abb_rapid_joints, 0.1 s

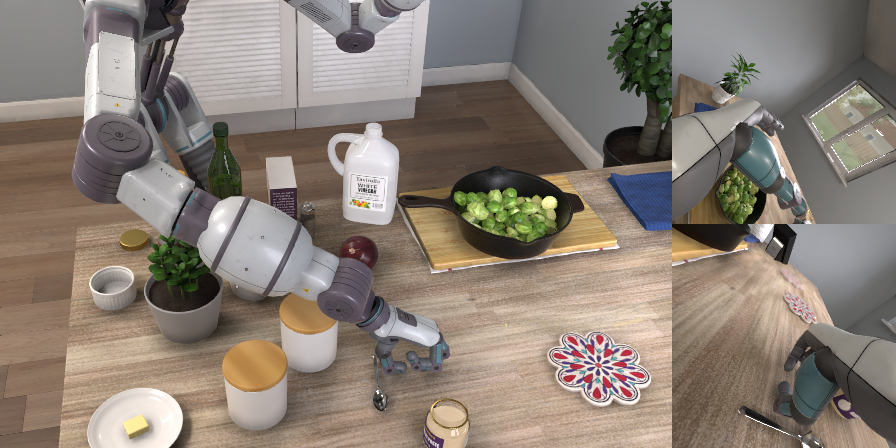R joints 94 51 -96 71 97 -25 -24, 869 -367 8, 11 -2 -99, 82 57 8, 10, tips 24 37 133, 26 80 135, 9 54 93. L joints 37 45 17 129 69 -59 85, 652 306 508, 40 -90 -16, -91 -41 7, 119, tips 21 13 152, 30 -130 154, 6 -130 154. Torso joints 473. Camera 1230 -1249 1067, -42 68 -61, 84 54 2
T_ROB_R: MoveAbsJ [94.2,50.8,-95.7,70.6,96.7,-25.1,-23.6], vmax, fine, tool0;
T_ROB_R: g_MoveTo 9.8;
T_ROB_R: Set_thumb [24.0,36.7,133.4];
T_ROB_R: Set_index [26.0,79.6,135.4];
T_ROB_R: Set_middle [8.7,54.2,92.6];
T_ROB_L: MoveAbsJ [37.3,44.8,17.4,128.6,68.9,-59.4,85.0], vmax, fine, tool0;
T_ROB_L: g_MoveTo 119.0;
T_ROB_L: Set_thumb [21.4,13.5,151.9];
T_ROB_L: Set_index [29.9,-129.6,153.6];
T_ROB_L: Set_middle [5.8,-130.1,154.5];
Set_torso [472.5];

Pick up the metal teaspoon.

T_ROB_R: MoveAbsJ [92.3,53.4,-91.1,71.3,105.0,-29.7,-30.9], vmax, fine, tool0;
T_ROB_R: g_MoveTo 10.0;
T_ROB_R: Set_thumb [24.1,36.5,133.6];
T_ROB_R: Set_index [26.3,80.0,135.6];
T_ROB_R: Set_middle [8.7,54.3,93.6];
T_ROB_L: MoveAbsJ [37.4,44.8,17.4,128.7,68.8,-59.4,85.1], vmax, fine, tool0;
